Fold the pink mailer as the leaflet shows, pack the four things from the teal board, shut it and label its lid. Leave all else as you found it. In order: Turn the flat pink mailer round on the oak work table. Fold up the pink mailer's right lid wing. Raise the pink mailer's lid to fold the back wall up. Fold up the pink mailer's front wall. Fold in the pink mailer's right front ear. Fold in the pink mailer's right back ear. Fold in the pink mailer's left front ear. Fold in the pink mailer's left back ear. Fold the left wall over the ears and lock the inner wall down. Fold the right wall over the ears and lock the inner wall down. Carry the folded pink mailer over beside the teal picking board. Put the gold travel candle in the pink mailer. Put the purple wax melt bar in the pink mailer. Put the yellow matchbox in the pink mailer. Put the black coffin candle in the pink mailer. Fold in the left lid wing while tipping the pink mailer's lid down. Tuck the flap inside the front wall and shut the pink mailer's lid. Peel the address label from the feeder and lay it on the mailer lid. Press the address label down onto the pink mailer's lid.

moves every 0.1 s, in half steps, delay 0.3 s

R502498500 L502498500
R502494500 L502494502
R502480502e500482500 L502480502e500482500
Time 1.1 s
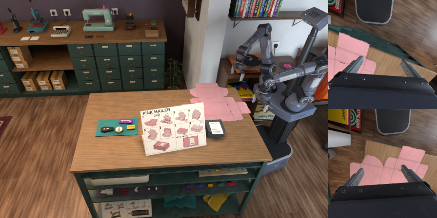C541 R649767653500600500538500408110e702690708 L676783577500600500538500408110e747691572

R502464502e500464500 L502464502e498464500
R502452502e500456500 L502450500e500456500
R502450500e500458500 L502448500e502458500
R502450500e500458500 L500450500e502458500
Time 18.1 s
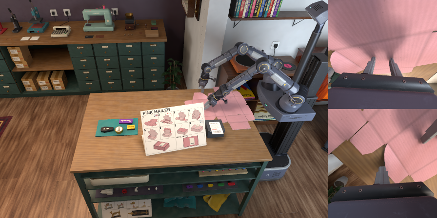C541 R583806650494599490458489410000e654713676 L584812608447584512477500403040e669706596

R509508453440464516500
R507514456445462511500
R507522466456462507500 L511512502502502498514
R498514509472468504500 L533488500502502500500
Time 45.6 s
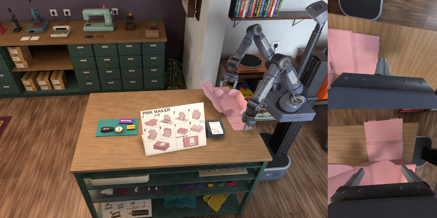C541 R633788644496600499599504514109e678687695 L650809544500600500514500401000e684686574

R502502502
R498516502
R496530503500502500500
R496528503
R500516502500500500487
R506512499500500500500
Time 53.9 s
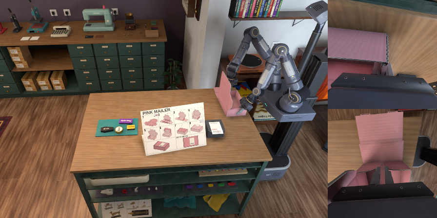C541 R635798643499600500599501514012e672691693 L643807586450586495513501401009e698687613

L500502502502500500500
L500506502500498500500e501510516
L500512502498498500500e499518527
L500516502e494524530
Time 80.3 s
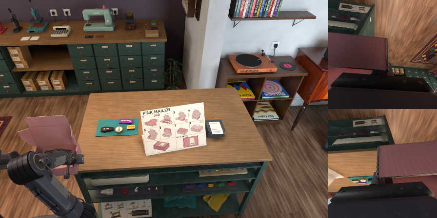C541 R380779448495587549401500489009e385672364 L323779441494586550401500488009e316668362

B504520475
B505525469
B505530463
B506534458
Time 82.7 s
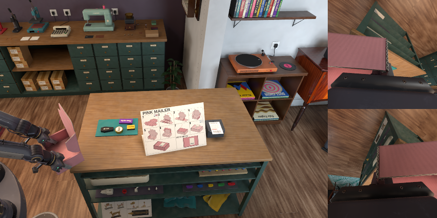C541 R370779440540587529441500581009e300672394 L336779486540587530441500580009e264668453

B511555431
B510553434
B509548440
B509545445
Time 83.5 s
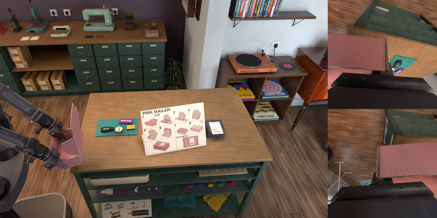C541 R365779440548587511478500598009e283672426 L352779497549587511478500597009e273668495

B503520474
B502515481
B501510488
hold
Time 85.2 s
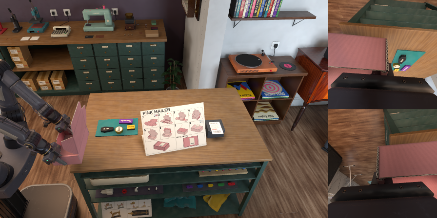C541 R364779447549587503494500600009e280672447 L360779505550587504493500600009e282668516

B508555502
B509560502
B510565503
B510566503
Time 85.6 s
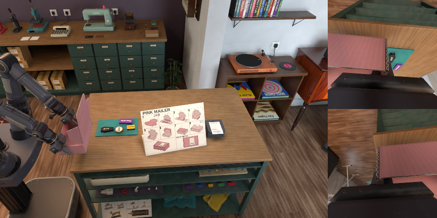C541 R366779467549587504493500600009e282672466 L362779524550587504493500600009e283668535

B510569503
B510570503
B511572503
B511571503
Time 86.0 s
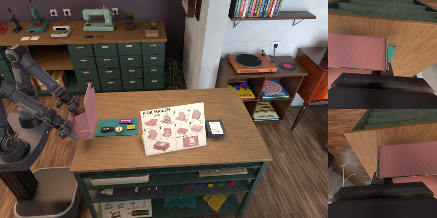C541 R369779496549587504492500600009e284672494 L364779553550587504492500600009e285668563

B511571502
B510568502
B510566503
B510564503
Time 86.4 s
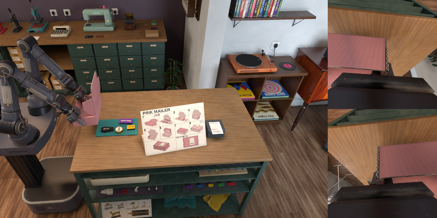C541 R371779528549587504491500600009e287672525 L365779585550587505491500600009e287668594

B509559502
B508555502
B507551502
B507545502
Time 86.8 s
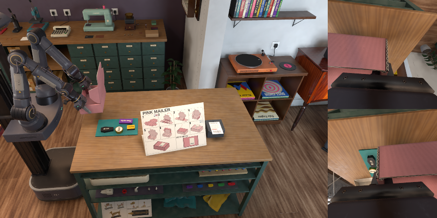C541 R373779558549587505491500600009e289672554 L367779615550587505490500600009e288668623

B506537502
B505531501
B503524501
B502516501
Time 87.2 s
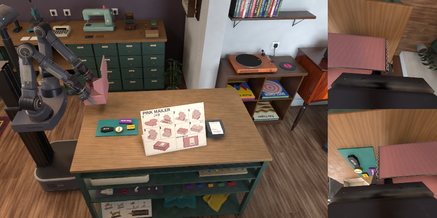C541 R374779581549587505490500600009e290672576 L368779638550587505490500599009e289668646

B502509500
hold
hold
hold
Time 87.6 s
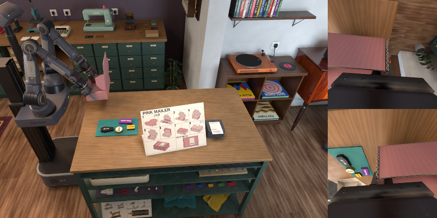C541 R374779592549587505490500599009e290672587 L368779649550587505489500599009e289668657

hold
hold
hold
hold
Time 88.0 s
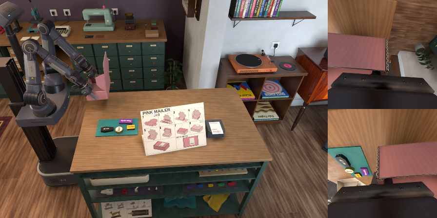C541 R375779592549587505490500599009e291672588 L368779650550587505489500599009e289668657

R527518501 L529516502
R556536505500502500500 L560536504500502500500
R573546506500504500500 L576546505500502500500
R571544506 L575544505
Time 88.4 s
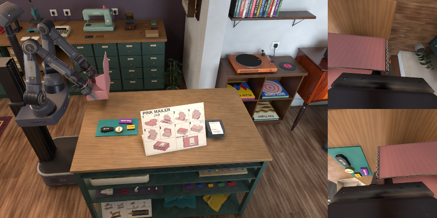C541 R375779592549587505490500599009e291672588 L369779650550586505489500599009e289668657

R566542505500504500500 L570540504502502498500
R564542505500504500500 L570540504
R564546505500504500500 L571544506500504500500
R560552504500504500500 L566548505
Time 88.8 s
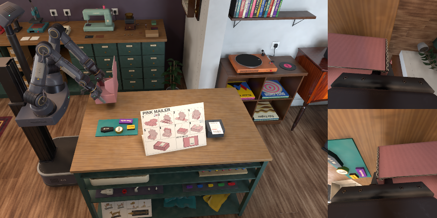C541 R391789594549587504491500600009e309677590 L385789651550587504491500600009e307674654

R544558504 L547556503500502498500
R520560500 L527560501
R504550499 L508552498
R498536500500500500515 L500536500500500498515
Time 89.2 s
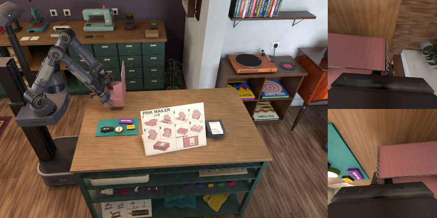C541 R404800595549587503494500600009e324686593 L400800652549587504493500600009e323684656

R498518500 L498518500
R498504498
hold
hold
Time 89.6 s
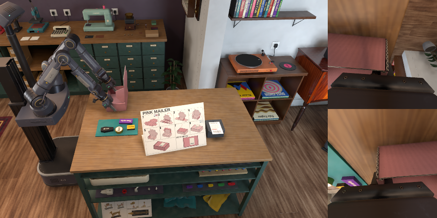C541 R406810595550587503494500600009e334693592 L402810653550587503494500600009e331692651

hold
R494494499 L494494499
R479456498 L481456498
R465412497 L465412499502500500500e435440531
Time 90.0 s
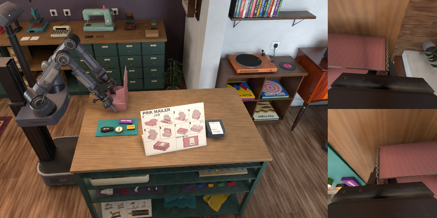C541 R406810595549587503494500600024e334693592 L402810652550587503494501600024e332692651

R455390497 L453390499
R455398489 L451396502
R480434449 L458424525499500496500
R507476405500500500540 L465452548500500492500
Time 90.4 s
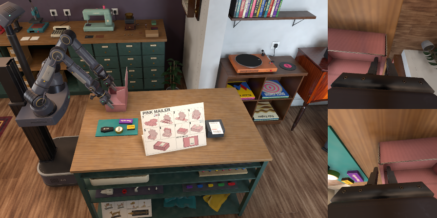C541 R401798595549587503494500600024e326687593 L398798652550586503494500600024e325686654

R523498381500500500540 L469466557502500489500
R527500378498500502540e538494413 L467466562502500489500
R532508385498500509538e547512438 L464464564500500490500
R545518399500500518500 L469468557500500490500
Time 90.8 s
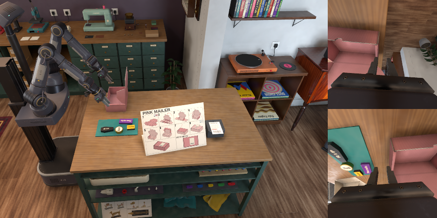C541 R399787581549587503494500600027e316678584 L389783659554584503494500600024e308675664

R558530403499502527500 L479480539501500494500
R564536412498502531500
R566540411496500533500
R561538418496500531500
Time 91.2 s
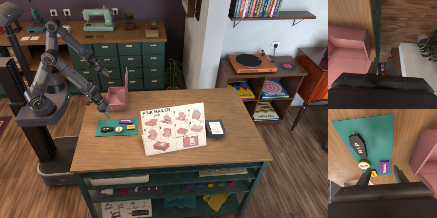C541 R407790558541591503494499600065e327680569 L382777672560580503494500600024e296671672

R537522450498500521500
hold
hold
R498496502
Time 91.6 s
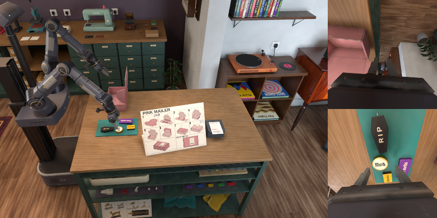C541 R421798540518598501495500600072e346697565 L383776672560580503494500600024e295671674

hold
hold
hold
R498498498
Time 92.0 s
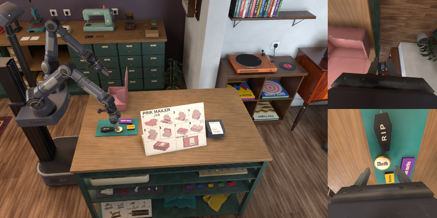C541 R421798539517599501494500600072e349700564 L382776672560580503494500600024e294671674

hold
hold
hold
hold
L500496500500500498500
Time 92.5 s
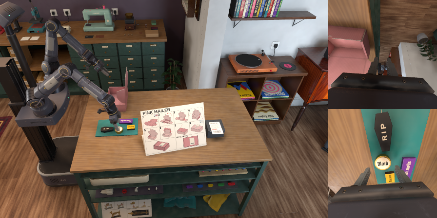C541 R422798539517599501494500600072e349700564 L382776672560580503494500600024e295671674

L504494499
L507492496499502496500
L509490496499502494500
L513488493498502492500
L516486491496502491500
L518486490496502491500
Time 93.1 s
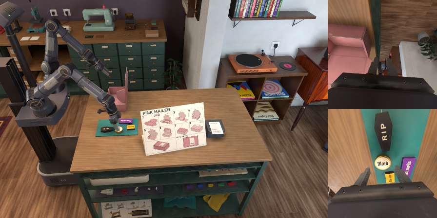C541 R422798539517599501494500600072e349700564 L384775672562579502495501600024e295671674

L518484488494504491500
L519482482492506491500
L518482480492508491500e505502507
L515484475493508493500e507500496
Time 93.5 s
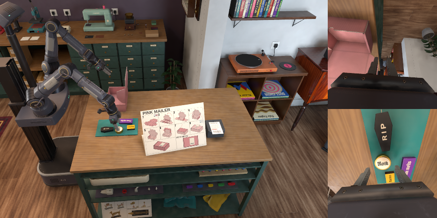C541 R422798539517599501494500600072e349700564 L388773670566575500497503600024e295671671

L511488471491508498500e507502496
L509488472489510498500e506502499
L503492473488510502500e506502501
L499496474489510504500e506502501
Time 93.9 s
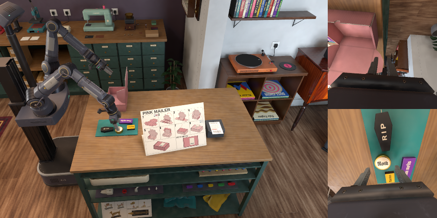C541 R422798539517599501494500600072e349700564 L392769665570571491503509600024e296671673

L493502477491510508500e508502498
L490504480494508511500e506502499
L485508485497506515500e506502501
L480512492499506516500e506502501
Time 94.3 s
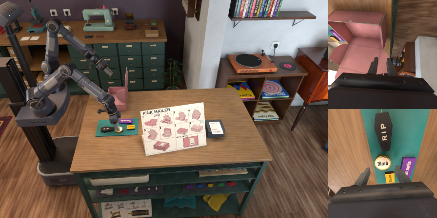C541 R422798539517599501494500600072e349700564 L393768659567571481510517598024e297672673

L480514500502504518500e508502500
L479516508504500518500e508504498
L478518515506498519500e508504498
L480516520508496519500e508502500
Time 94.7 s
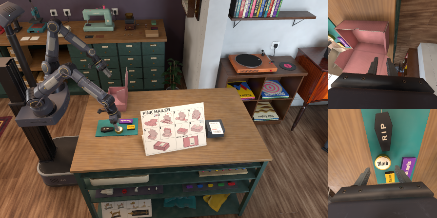C541 R422798539517599501494500600072e349700564 L390771656558578476513520597024e298672673

L483512526509494516500e506502501
L483510528511492514500e506502499
L485508529513490512500e506502499
L488506531514490509500e506502499
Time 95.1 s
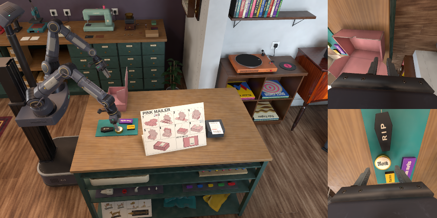C541 R422798539517599501494500600072e349700564 L386774660547586481508517598024e299672673

L490504531514492507500e506502499
L493502528511492506500e506502499
L495500525509492504500e506502499
L496500519507494505500e504502499
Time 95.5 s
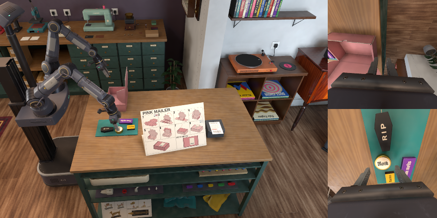C541 R422798539517599501494500600072e349700564 L383776666541591492500508600024e299672674

L497498515507496503500e504502499
L498498509e504500499
L496498503502498500500e504500499
hold
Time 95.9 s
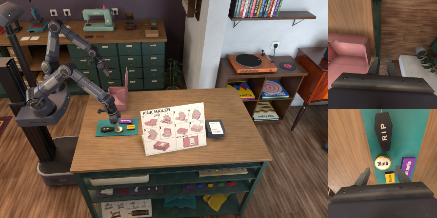C541 R422799539517599501494500600072e349700564 L383776671537593500495502600024e299673674

hold
L498498500
hold
hold
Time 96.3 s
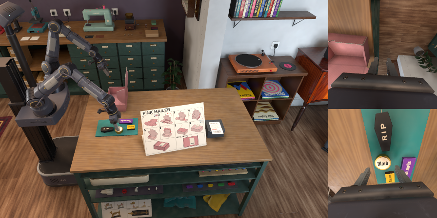C541 R422798539517599501494500600072e349700564 L383776672537593502494500600024e300672674

L496498501
hold
L496498501
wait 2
R496526499
R495552497500498500500
R495556497
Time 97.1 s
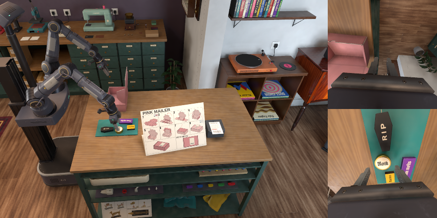C541 R422798539517599501494500600072e349700564 L382776672537593502494500600024e299672674

R498542498
R498526500
R498512500e507512505
R498504500e503506505
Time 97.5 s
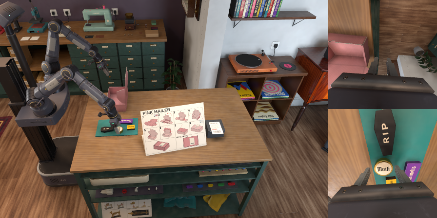C541 R421807538517599501494500600072e352704563 L382776672537593502494500600024e299672674

Re502504502
hold
R498498498500500498497
hold
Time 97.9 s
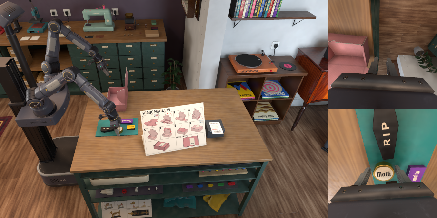C541 R421811539517599501493500600072e353706563 L382776672537593502494500600024e299672674

R498498500
hold
R498498500500500500497
hold
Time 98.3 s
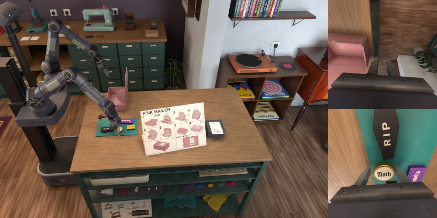C541 R421811538518598501494500600070e353706563 L382776672537593502494500600024e299672674

R498498500500500500497
hold
R498498500500500500497
hold
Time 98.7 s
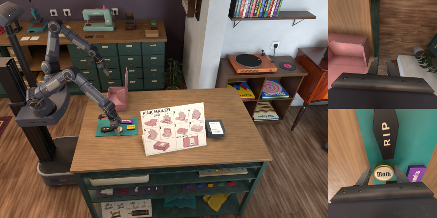C541 R421811539518598501494500600063e353706563 L382776672537593502494500600024e299672674

R498498498500500500497
hold
R498498500500500500497
hold
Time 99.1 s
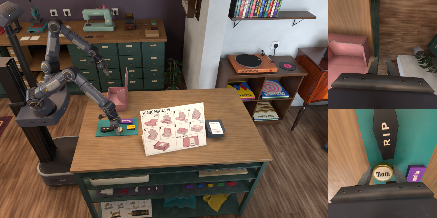C541 R421811539517598501494500600057e353706563 L382776672537593502494500600024e299672674

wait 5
R496498499
hold
hold
hold
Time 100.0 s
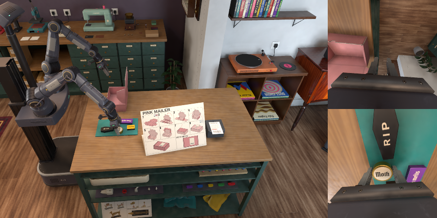C541 R421811539517598501493500600057e353706563 L382776672537593502494500600024e299672674

R498462502
R494428509
R471418536
R446430568e442438546
